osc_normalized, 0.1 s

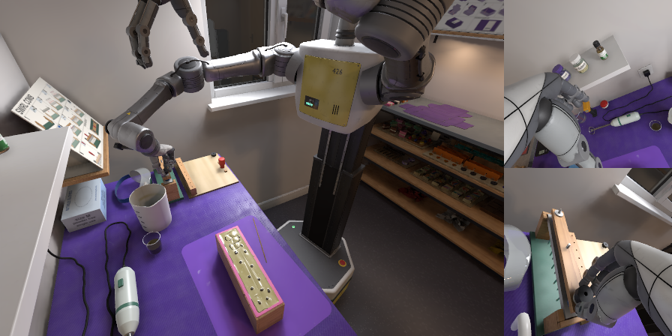R 652 -325 147, 0 0 -100, -81 -59 0, 19, tips 16 33 134, 26 69 135, 7 66 134, -11 47 60. L 675 -5 606, 0 0 -100, -100 0 0, 104, tips 9 10 133, 25 -112 135, 6 -113 135, -11 -113 131. Base. Camera 893 461 687, -54 -61 -58, -74 67 -1

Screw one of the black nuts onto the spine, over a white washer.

[0.000, 0.000, 0.000, -0.001, 0.001, -0.333, 0.93, 0.000, 0.000, 0.000, 0.000, 0.000, 0.000, 0.000, 0.000, 0.000, 0.000, 0.000, 0.000, 0.000, 0.000, 0.000, 0.000, 0.000, 0.000, -1.00, 0.000, 0.000, 0.000, 0.000, 0.000, 0.000, 0.000, 0.000, 0.000, 0.000, 0.000, 0.000, 0.000, 0.000, 0.000]
